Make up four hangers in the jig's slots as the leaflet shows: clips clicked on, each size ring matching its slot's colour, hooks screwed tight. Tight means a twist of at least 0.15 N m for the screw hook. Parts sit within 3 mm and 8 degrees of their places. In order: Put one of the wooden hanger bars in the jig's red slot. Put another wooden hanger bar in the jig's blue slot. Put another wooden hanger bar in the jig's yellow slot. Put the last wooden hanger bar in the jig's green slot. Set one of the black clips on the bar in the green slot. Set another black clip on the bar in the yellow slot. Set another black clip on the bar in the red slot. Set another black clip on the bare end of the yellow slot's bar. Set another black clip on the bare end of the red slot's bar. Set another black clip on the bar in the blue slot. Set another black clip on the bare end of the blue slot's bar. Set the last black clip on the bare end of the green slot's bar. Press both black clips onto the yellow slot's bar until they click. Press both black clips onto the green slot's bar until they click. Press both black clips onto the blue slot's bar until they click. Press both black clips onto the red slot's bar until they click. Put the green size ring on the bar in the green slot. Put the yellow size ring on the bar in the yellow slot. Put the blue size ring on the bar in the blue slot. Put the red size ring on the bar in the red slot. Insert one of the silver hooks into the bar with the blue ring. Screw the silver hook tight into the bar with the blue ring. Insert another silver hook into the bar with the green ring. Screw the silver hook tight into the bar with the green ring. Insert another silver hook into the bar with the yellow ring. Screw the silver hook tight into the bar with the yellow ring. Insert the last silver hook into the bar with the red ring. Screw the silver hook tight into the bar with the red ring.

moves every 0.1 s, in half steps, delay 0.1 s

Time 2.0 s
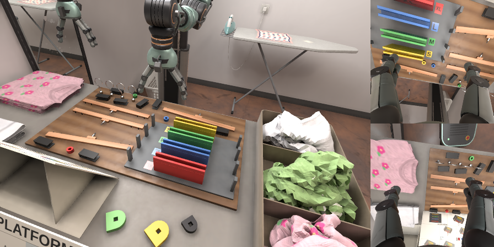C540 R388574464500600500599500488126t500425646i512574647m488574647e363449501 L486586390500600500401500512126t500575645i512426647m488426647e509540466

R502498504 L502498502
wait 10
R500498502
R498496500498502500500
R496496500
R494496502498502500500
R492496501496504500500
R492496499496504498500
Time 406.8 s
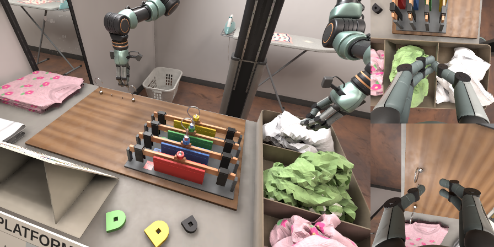C540 R440608445500600500498500400028t500477645i512522647m488522646e480538513 L597588361460591511528501596000t500506644i512497646m488497646e641541432

hold
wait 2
R504498502
R506498502
hold
hold
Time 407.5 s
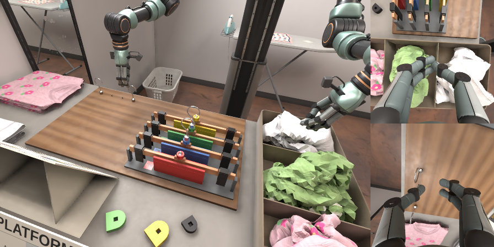C540 R440608445500600500498500400028t500477645i512522647m488522646e481538513 L597588361460591511528501596000t500506644i512497646m488497646e641541432

hold
B496500500
B486501499
B473501498
B468501498
B473501499
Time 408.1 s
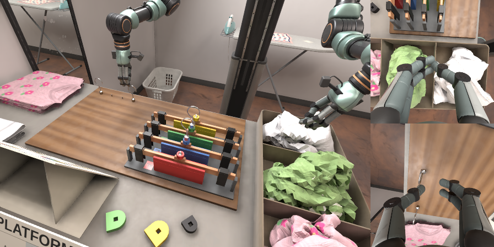C540 R441609449500600501498501400028t500477645i512522647m488522646e482538519 L598589365460591512529500596000t500506644i512497646m488497646e643542437

hold
hold
hold
hold
hold
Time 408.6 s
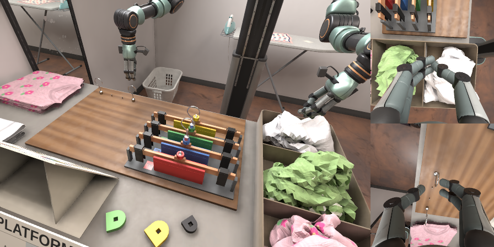C540 R444608458500600500497500400028t500477645i512522647m488522646e485538525 L601588373460591512529501596000t500506644i512497646m488497646e645541443

hold
hold
hold
hold
hold
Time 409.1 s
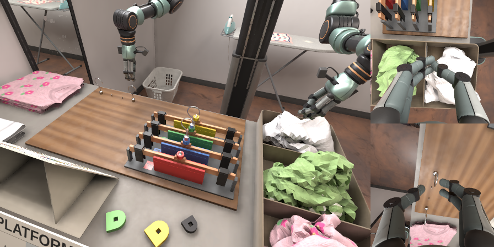C540 R444608458500600500498500400028t500477645i512522647m488522646e485538526 L601588374460591511529501596000t500506644i512497646m488497646e645542444

R498514494
R496524496
R496524498500498500500 L505496508
R498518498
R500510498
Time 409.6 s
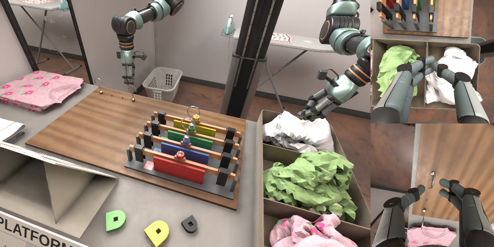C540 R443613456500600501498501400028t500477645i512522647m488522646e486539522 L601588373460591512529501596000t500506644i512497646m488497646e645542443

hold
hold
hold
R504510506498500500500
R505526510496500500500
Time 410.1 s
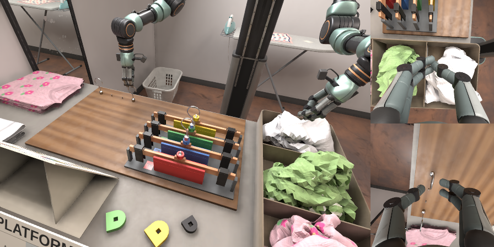C540 R442614456500600501498501400028t500477645i512522647m488522646e487540520 L601588373460591512529500596000t500506644i512497646m488497646e645542443

R505550508
R502564502
R502566500
R502556500
R502544502
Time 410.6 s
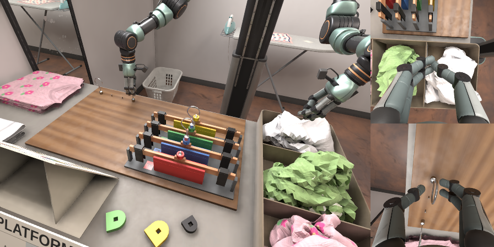C540 R443628457500600499498499400028t500477645i512522647m488522646e490541515 L601588373460591512529501596000t500506644i512497646m488497646e645542443

R502532502t500503500i500496500m500497500
R502520502t500504500i500495500m500496500
R502510502m500496500
R502502502500500500500t500504500i500495500m500496500
R502498502t500504500i500495500m500496500
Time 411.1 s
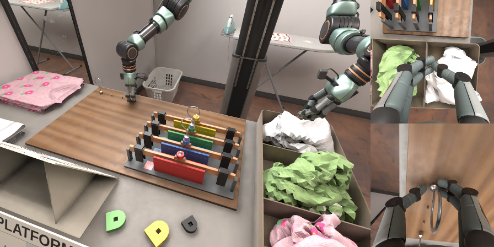C540 R443637456500600499498499400020t500481645i512518647m488518646e492541507 L601588373460591512529501596000t500506644i512497646m488497646e645542443

Rt500504500i500495500m500496500
Rt500504500i500495500m500496500
Rt500504500i500496500m500496500
Rt500504500i500497500m500496500
Rt500501500i500498499m500499500
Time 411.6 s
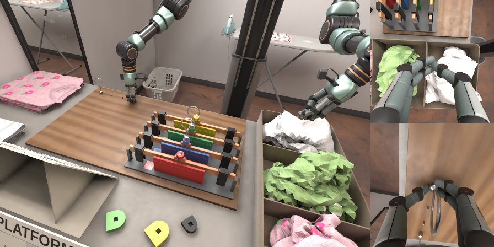C540 R443638456500600499498499400010t500486645i512512647m488513646e492541507 L601588373460591512529501596000t500506644i512497646m488497646e645542443

Rt500504498i500495498m500497499
Rt500508496i500492496m500494497
Rt500509496m500493497
Rt500509496i500491497m500492497
Rt500509496
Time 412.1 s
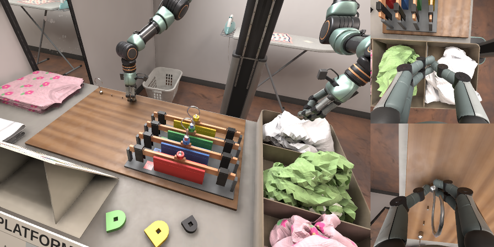C540 R443638456500600499498499400006t500488644i512510646m488512646e492541507 L601588373460591512529501596000t500506644i512497646m488497646e645542443

R502496504
hold
R500492504
R500482504
R502466502
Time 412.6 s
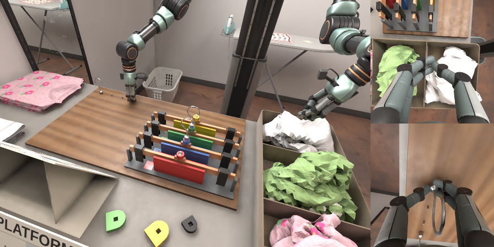C540 R443636456501600499498499400005t500488644i512510646m488512646e491541509 L601588373460591512529500596000t500506644i512497646m488497646e645542443

R502450500t500511495i500490495m500490496
R511442491t500512495i500489495
R526446480500500498500
R545456464502502496500i500490496
R566470447502502496500
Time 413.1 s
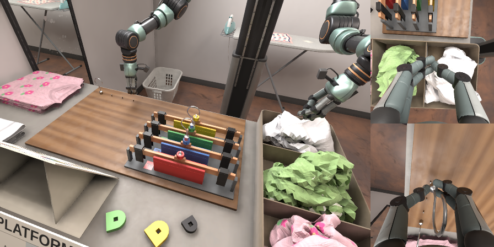C540 R446624453501600499498499400005t500488644i512509646m488511646e491542516 L601588373460591512529501596000t500506644i512497646m488497646e645542443

R579480433502502496500
R586486427502504496500
R588486425502504498500t500508497i500493497m500494497
R588482427
R588476427502502500500
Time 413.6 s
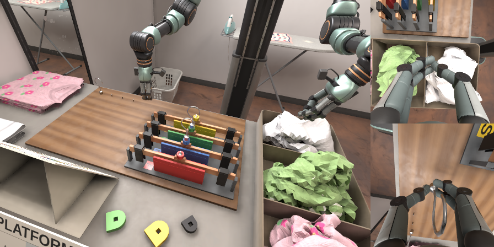C540 R468620434504600501495501400005t500488644i512510646m488511646e501546505 L601588373460591512529501596000t500506644i512497646m488497646e645542443

R587470429
R587464429500502500500
R585460433
R583456435500502502500
R585450437500504502500
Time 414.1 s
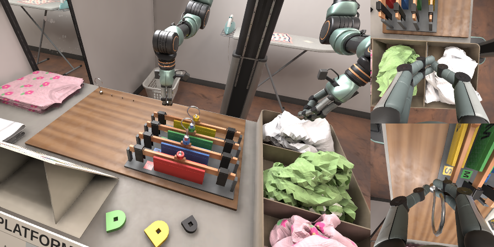C540 R492611414504600502494502400005t500488645i512510646m488511646e516546490 L601588373460591512529501596000t500506644i512497646m488497646e645542443

R580448443498504502500
R576450448498502502500
R571460454498502504500
R559476463
R544498474498502502500
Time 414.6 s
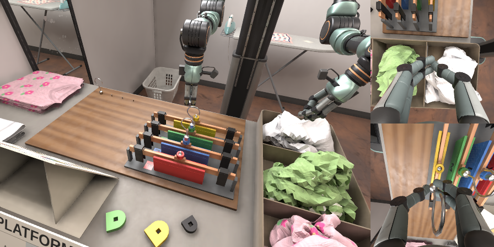C540 R514599398501600501491501400005t500488645i512510646m488511646e532540476 L601588373460591512529501596000t500506644i512497646m488497646e645542443

R525522486
R514532495
R504526500
R500516502t500509496i500492497m500493498
hold
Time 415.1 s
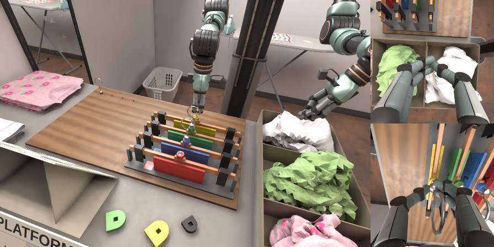C540 R518605396500600500490500401005t500488645i512510646m488511646e534539474 L601588373460591512529501596000t500506644i512497646m488497646e645542443

R500498504
hold
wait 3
R498498502
hold
hold
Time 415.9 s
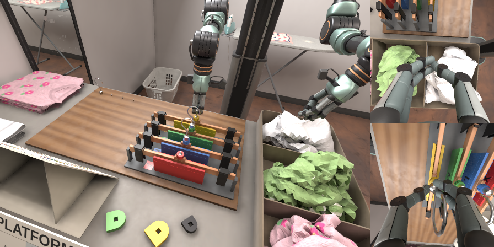C540 R517606396500600500490500401005t500488644i512510646m488511646e534539474 L601588373460591512529501596000t500506644i512497646m488497646e645542443

hold
R498502502500494500500
R498508502498488502500
R498510502498490500500
R500510502500496500500
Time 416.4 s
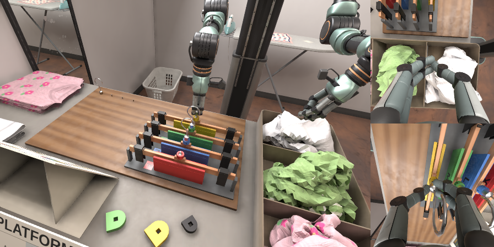C540 R517607396500600500495500400005t500488644i512510646m488511646e533539474 L601588373460591512529501596000t500506644i512497646m488497646e645542443

R500506502
R502506504
hold
R500500504
Rt500510496i500491497m500492497
Rt500511495i500491496m500491496
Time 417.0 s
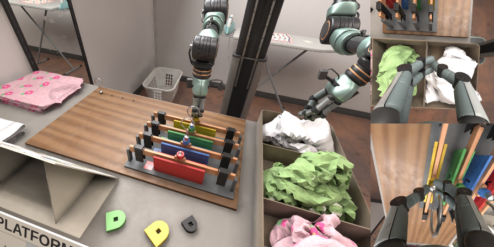C540 R517609396499600500496500400005t500488644i512510646m488511646e533538474 L601588373460591512529501596000t500506644i512497646m488497646e645542443

R500500502500502500500t500512495i500490496m500490496
R500500502500518498500
R502500504500538498500
R502500504500570498500
R502500502500596500500
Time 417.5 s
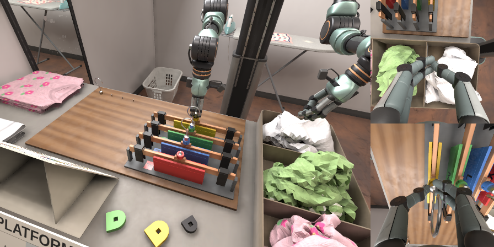C540 R517609396500600499467500406005t500488644i512509646m488511646e533538474 L601588373460591512529501596000t500506644i512497646m488497646e645542443

R502500502500608500500
R502500502500614500500
R502500502500614498500
R502500500500612498500
R500498500500612500500
